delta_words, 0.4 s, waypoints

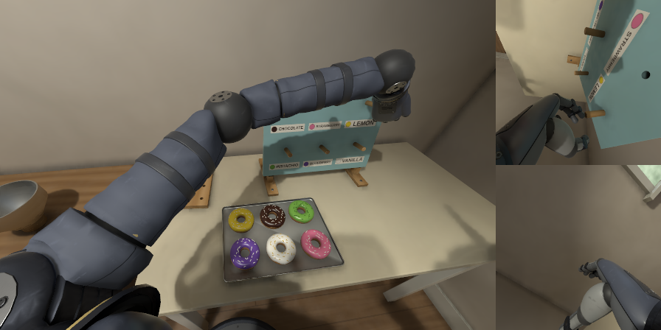R 563 62 129, 39 1 92, 92 3 -39, 96, tips 15 -12 123, 21 106 124, 4 106 125, -13 107 122, -28 104 102. L 393 199 502, 59 2 81, -27 -94 22, 30, tips 15 -24 124, 26 -70 126, 6 -69 125, -9 -40 66, -21 -39 60. Head 24 42. Camera 533, 0 67 74, 100 0 0

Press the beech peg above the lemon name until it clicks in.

R near 2 tipaway 0 L right 1 up 1 near 3 tipaway 0 open 4t500504500i498497500m500496500r500500500l500500500 E499500
